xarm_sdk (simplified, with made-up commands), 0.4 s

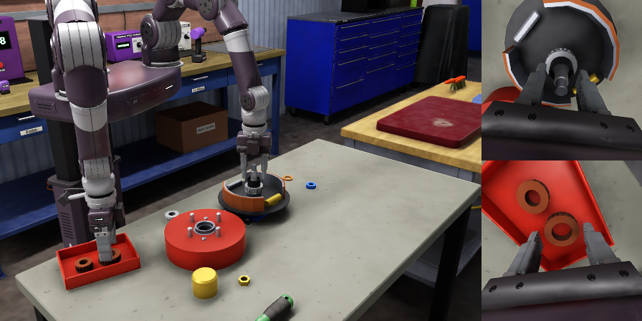R 204 -335 42, -1 1 -100, -50 87 1, 63. L 433 50 114, 0 0 -100, 96 27 0, 46. Base. Camera 869 -1058 668, -36 84 -40, 92 39 -1
right.set_servo_cartesian([204.5, -335.2, 41.5, 179.3, -0.2, -150.1])
right.set_gripper_position(566)
left.set_servo_cartesian([432.8, 49.8, 113.6, 179.9, 0.1, 105.4])
left.set_gripper_position(416)
base.move(0.0, 0.0, 0.0)

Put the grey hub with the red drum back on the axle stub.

right.set_servo_cartesian([236.4, -316.3, 98.1, 174.8, -1.5, -140.7])
left.set_servo_cartesian([429.7, 30.0, 172.3, 181.1, -0.5, 101.6])
base.move(0.1, 0.0, 0.0)
